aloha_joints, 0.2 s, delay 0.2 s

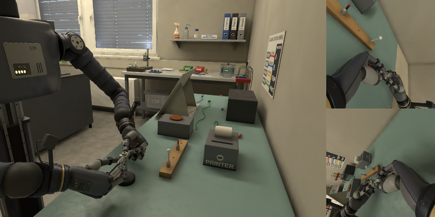R joints 38 47 -67 98 113 -10 42, 531 -46 930, -5 99 -10, 93 1 -37, 7, tips 15 35 124, 24 56 126, 6 58 125, -10 41 66, -21 39 59. L joints 21 38 -52 108 15 -20 143, 522 20 929, 25 -97 1, -82 -21 53, 4, tips 15 -36 124, 23 -53 125, 7 -56 125, -10 -43 56, -22 -42 51. Torso joints 735. Camera 853 -439 1244, -41 86 -29, 90 44 2
[0.359, 0.672, -0.911, 1.884, 0.255, -0.343, 2.490, 0.04, 0.015, -0.036, 0.124, 0.023, -0.053, 0.125, 0.007, -0.056, 0.125, -0.010, -0.043, 0.056, -0.022, -0.042, 0.051, 0.663, 0.818, -1.170, 1.706, 1.979, -0.177, 0.740, 0.08, 0.015, 0.035, 0.124, 0.024, 0.056, 0.126, 0.006, 0.058, 0.125, -0.010, 0.041, 0.066, -0.021, 0.039, 0.059, 0.735]

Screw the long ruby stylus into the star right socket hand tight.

[0.358, 0.672, -0.913, 1.880, 0.256, -0.343, 2.489, 0.00, 0.014, -0.051, 0.118, 0.022, -0.047, 0.123, 0.006, -0.047, 0.121, -0.010, -0.042, 0.056, -0.021, -0.042, 0.051, 0.665, 0.818, -1.176, 1.707, 1.977, -0.174, 0.744, 0.00, 0.017, 0.051, 0.119, 0.022, 0.048, 0.123, 0.005, 0.048, 0.122, -0.010, 0.041, 0.063, -0.020, 0.039, 0.056, 0.735]
